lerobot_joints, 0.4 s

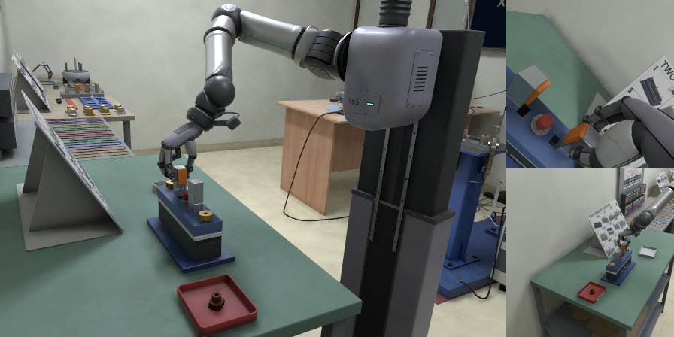R joints 124 59 33 125 44 52 -84, 473 -199 141, 1 3 -100, 98 -19 1, 17, tips 12 22 104, 20 51 106, 5 52 106, -8 36 47. Torso joints 827. Base. Camera 886 547 436, -61 -73 -31, -78 63 5
{"j1.pos": 124.3, "j2.pos": 59.2, "j3.pos": 32.9, "j4.pos": 125.0, "j5.pos": 43.8, "j6.pos": 51.6, "j7.pos": -84.3, "grip.pos": 21, "thumb_x.pos": 11.6, "thumb_y.pos": 22.2, "thumb_z.pos": 104.5, "index_x.pos": 20.3, "index_y.pos": 51.4, "index_z.pos": 105.9, "middle_x.pos": 4.9, "middle_y.pos": 52.4, "middle_z.pos": 105.6, "ring_x.pos": -8.2, "ring_y.pos": 35.8, "ring_z.pos": 47.2, "t1.pos": 827.1, "forward.pos": 0.0, "left.pos": 0.0, "turn_left.pos": 0.0}

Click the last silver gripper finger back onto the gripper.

{"j1.pos": 125.0, "j2.pos": 59.5, "j3.pos": 32.9, "j4.pos": 125.3, "j5.pos": 44.5, "j6.pos": 51.8, "j7.pos": -84.9, "grip.pos": 32, "thumb_x.pos": 11.6, "thumb_y.pos": 17.2, "thumb_z.pos": 104.7, "index_x.pos": 20.4, "index_y.pos": 56.2, "index_z.pos": 106.0, "middle_x.pos": 4.9, "middle_y.pos": 57.0, "middle_z.pos": 105.9, "ring_x.pos": -8.2, "ring_y.pos": 35.4, "ring_z.pos": 47.1, "t1.pos": 827.3, "forward.pos": 0.0, "left.pos": -0.1, "turn_left.pos": 0.0}
